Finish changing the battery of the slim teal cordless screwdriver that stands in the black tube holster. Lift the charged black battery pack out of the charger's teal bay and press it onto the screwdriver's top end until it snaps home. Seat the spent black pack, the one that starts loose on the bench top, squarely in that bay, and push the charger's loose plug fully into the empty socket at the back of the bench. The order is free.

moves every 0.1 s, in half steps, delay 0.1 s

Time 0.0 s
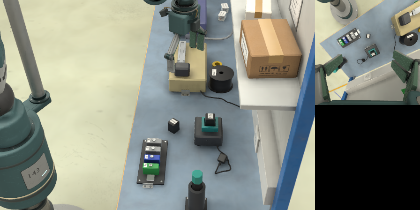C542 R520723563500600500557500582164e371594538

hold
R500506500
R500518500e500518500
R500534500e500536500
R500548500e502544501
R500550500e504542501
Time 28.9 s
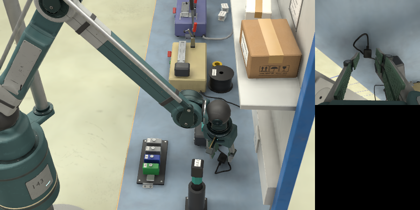C542 R556809523513596525415498552054e429635521

R501518506
R500508503
hold
R500500500
hold
R500500500500500500460
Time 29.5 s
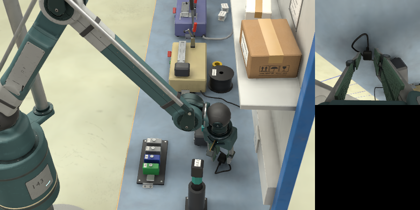C542 R557813523513596525415498552048e432638521

R500500500500500500460
R500500500500500500460
hold
hold
R500500500500500500460
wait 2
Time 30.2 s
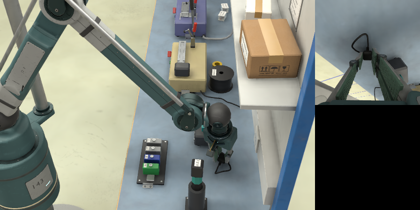C542 R557813524513596525415498552032e432638521

R500496500
R500472500498502499500
R500448500498506496500
R500444500494518491500
R502456501492528484500
R502462504491532479500
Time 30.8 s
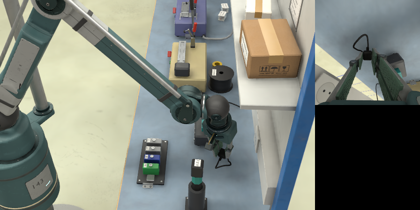C542 R557804523517596522418501558032e425633523

R502466504492532477500
R502468504495530477500
R501470506496530475500
R503472507497530473500
R504472508500528473500
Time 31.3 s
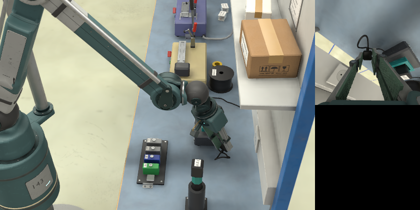C542 R557795525540591508441519578031e411624528

R504474508501526474500
R504474508503524472500
R506476509505522469500
R506478509506522467500
R507480510509520467500
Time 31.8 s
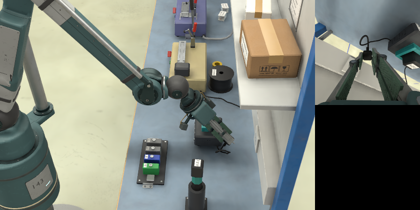C542 R559788527563577497469529590031e403620532

R507482510511518468500
R509484509512514469500
R510486507513514468500
R513486507516512467500
R513488507516510467500
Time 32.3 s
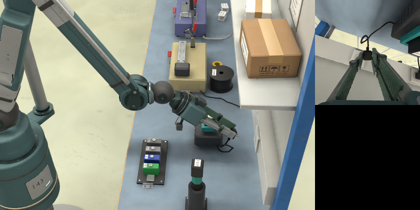C542 R561783529583556492494524597031e406622534

R514492505518508468500
R514492505518506468500
R515494503515504472500
R513496502515502476500
R512498501513500482500
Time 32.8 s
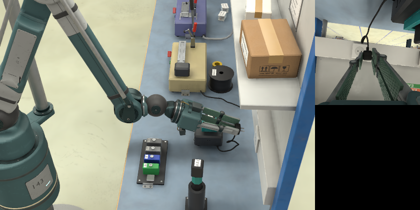C542 R565780531595530492506508600031e420629535

R507498500509500487500
hold
R500500500500500497500
hold
hold
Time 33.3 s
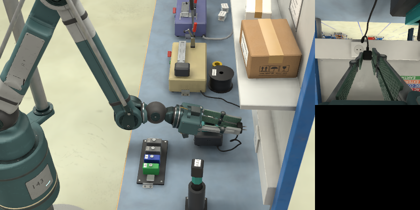C542 R566780531598521494506500600031e427633535

hold
hold
R504506484
R507512466
R510516455501500498500
